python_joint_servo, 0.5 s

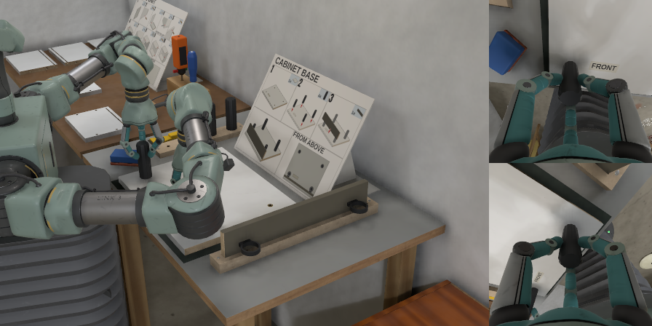R joints 91 25 -70 113 -133 138 19, 415 -79 99, 0 0 -100, -95 -33 0, 28, tips 0 -22 146, 19 11 145, -19 11 146. L joints 103 50 -79 139 -109 120 17, 316 204 99, 0 0 -100, 84 -55 0, 27, tips 0 21 145, 19 -11 145, -19 -10 146. Torso joints 264. Base. Camera 286 -1339 858, 17 87 -47, 98 -20 -3
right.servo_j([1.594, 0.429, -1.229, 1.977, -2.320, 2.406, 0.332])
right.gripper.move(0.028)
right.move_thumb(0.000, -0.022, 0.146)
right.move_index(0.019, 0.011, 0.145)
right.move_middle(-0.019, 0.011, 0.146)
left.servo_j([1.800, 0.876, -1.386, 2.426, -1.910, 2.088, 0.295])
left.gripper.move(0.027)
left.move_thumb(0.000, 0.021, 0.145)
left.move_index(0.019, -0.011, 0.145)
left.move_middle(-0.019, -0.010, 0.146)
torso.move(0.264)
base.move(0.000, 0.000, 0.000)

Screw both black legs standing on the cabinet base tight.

right.servo_j([1.573, 0.424, -1.202, 1.976, -2.365, 2.449, 1.490])
right.gripper.move(0.012)
right.move_thumb(0.000, -0.007, 0.139)
right.move_index(-0.001, 0.001, 0.134)
right.move_middle(-0.001, -0.001, 0.134)
left.servo_j([1.887, 0.885, -1.500, 2.427, -1.857, 1.989, -0.853])
left.gripper.move(0.012)
left.move_thumb(0.000, 0.000, 0.135)
left.move_index(-0.007, 0.005, 0.128)
left.move_middle(0.008, 0.003, 0.130)
